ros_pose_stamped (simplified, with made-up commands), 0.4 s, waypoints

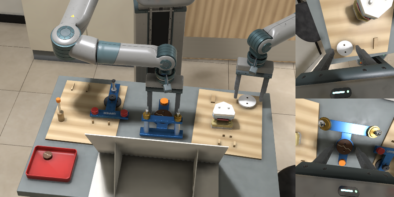R 550 -54 46, 0 0 -100, -17 -99 0, 84. L 492 281 48, 0 0 -100, -26 -97 0, 84. Base. Camera 1819 -236 1342, -72 7 -69, 8 100 1
right_pose: {position: {x: 0.5498, y: -0.0536, z: 0.0456}, orientation: {x: 0.996, y: -0.084, z: -0.002, w: 0.001}}
right_gripper: {position: 0.0844}
left_pose: {position: {x: 0.4919, y: 0.2814, z: 0.0478}, orientation: {x: 0.992, y: -0.129, z: 0.002, w: 0.002}}
left_gripper: {position: 0.0843}
base: {forward: 0.0000, left: 0.0000, turn_left: 0.000}

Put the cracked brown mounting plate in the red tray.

right_pose: {position: {x: 0.5500, y: -0.0534, z: 0.0298}, orientation: {x: 0.996, y: -0.085, z: -0.001, w: 0.002}}
left_pose: {position: {x: 0.4921, y: 0.2813, z: 0.0476}, orientation: {x: 0.992, y: -0.129, z: 0.002, w: 0.002}}
base: {forward: 0.0001, left: 0.0001, turn_left: 0.000}
